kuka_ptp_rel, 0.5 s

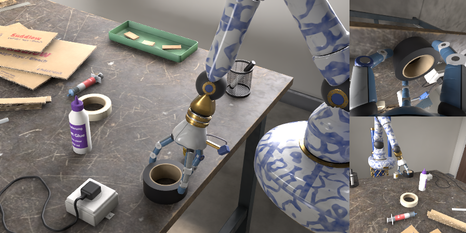R joints 5 32 32 138 4 -1 -51, 377 217 39, 15 36 -92, 34 86 39, 104, tips 0 -44 148, 61 28 148, -63 28 148. Torso joints 531. Camera -119 1014 904, 43 -68 -59, -84 -54 1

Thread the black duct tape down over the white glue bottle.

PTP_REL {A1 4.82, A2 1.85, A3 4.00, A4 1.24, A5 -1.57, A6 -3.36, A7 -0.67}
GRIP(87.1)
SET_index({index_x -1.0, index_y 0.0, index_z -0.6})
